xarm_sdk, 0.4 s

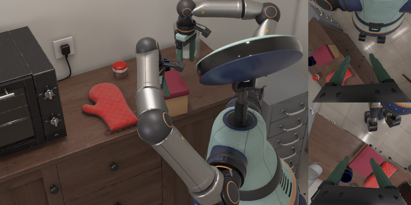R 304 -361 1002, -1 1 -100, 31 95 1, 68. L 284 -40 1070, -17 -21 -96, -22 96 -17, 61. Camera -105 1175 2086, 26 -74 -62, -95 -31 -3
right.set_servo_cartesian([303.8, -360.6, 1002.1, 179.6, -0.9, 162.1])
right.set_gripper_position(719)
left.set_servo_cartesian([283.5, -40.3, 1069.6, -170.1, -11.8, -169.4])
left.set_gripper_position(648)

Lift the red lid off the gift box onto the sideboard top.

right.set_servo_cartesian([358.3, -386.1, 981.6, 179.6, -1.2, 146.2])
right.set_gripper_position(655)
left.set_servo_cartesian([283.5, -76.9, 1047.9, -162.8, -23.1, -161.3])
left.set_gripper_position(542)
